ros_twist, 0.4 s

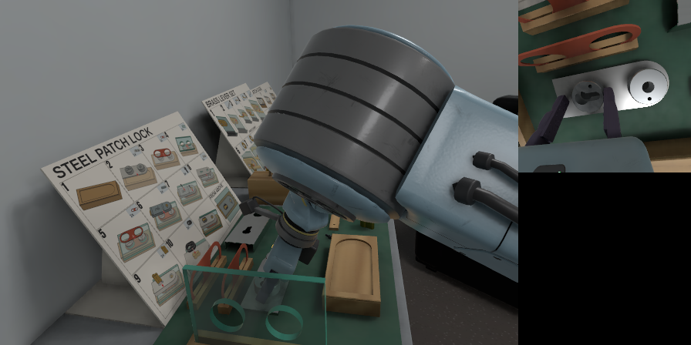R 656 -39 23, 41 22 -89, 46 -89 -1, 55. Base. Camera 277 336 403, 68 -65 -34, -71 -70 -8

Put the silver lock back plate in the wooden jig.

twist: {linear: {x: 0.001, y: -0.001, z: -0.002}, angular: {x: 0.00, y: 0.00, z: 0.00}}
gripper: {position: 0.015}
cmd_vel: {linear: {x: 0.000, y: 0.000}, angular: {z: 0.000}}
